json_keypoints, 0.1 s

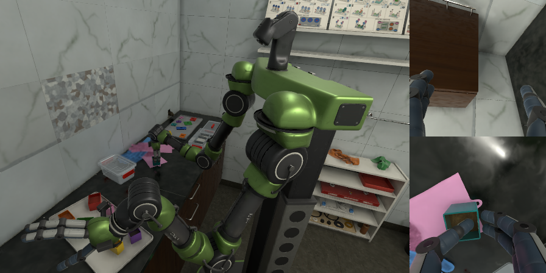R 503 -523 51, -1 7 -100, -28 96 7, 11, tips 0 -15 145, 12 14 147, -12 14 147. L 615 359 400, 96 26 -14, -11 -13 -98, 126, tips 0 75 145, 12 -74 147, -12 -74 147. Base. Camera 321 691 866, -9 -88 -46, -100 7 6
{"right": {"points": [504.6, -531.1, 170.4, 507.8, -537.7, 49.6, 498.9, -507.7, 51.8], "thumb": [0.0, -14.7, 145.1], "index": [11.5, 13.6, 146.8], "middle": [-11.5, 13.8, 146.7]}, "left": {"points": [500.1, 328.1, 417.3, 606.5, 349.4, 328.1, 622.9, 369.0, 472.0], "thumb": [0.0, 75.2, 145.4], "index": [11.5, -74.0, 146.6], "middle": [-11.5, -74.0, 146.6]}, "base": [0.0, 0.0, 0.000]}

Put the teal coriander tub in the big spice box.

{"right": {"points": [504.6, -531.1, 170.5, 506.7, -534.1, 50.0, 499.9, -511.3, 51.7], "thumb": [0.0, -10.8, 145.1], "index": [11.5, 8.6, 146.7], "middle": [-11.5, 8.7, 146.7]}, "left": {"points": [499.9, 328.0, 417.4, 606.4, 349.2, 328.2, 622.7, 369.0, 472.0], "index": [11.5, -74.1, 146.5], "middle": [-11.5, -74.1, 146.5]}, "base": [-0.1, -0.1, 0.000]}
